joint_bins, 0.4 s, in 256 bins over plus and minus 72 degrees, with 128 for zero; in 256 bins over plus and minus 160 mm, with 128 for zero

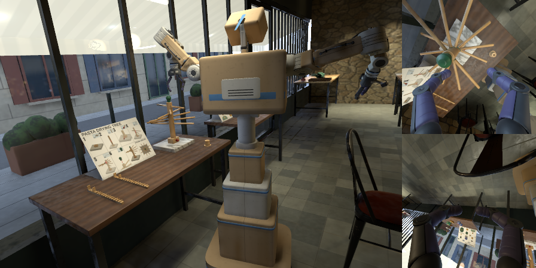R joints 64 125 -70 111 -49 25 -55, 244 -587 337, 53 16 -84, -72 60 -34, 23, tips 0 -20 130, 0 19 130. L joints 1 138 -12 105 -65 43 -134, 260 540 424, 0 0 -100, 44 -90 0, 70, tips 0 43 145, 0 -43 145. Torso joints 586. Base. Camera -1306 -246 582, 89 36 -28, 35 -93 -8

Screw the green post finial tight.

128 128 128 128 128 128 128 46 128 128 128 128 128 128 116 127 152 137 128 124 179 142 128 128 128 128 128 128 128 128 128 128
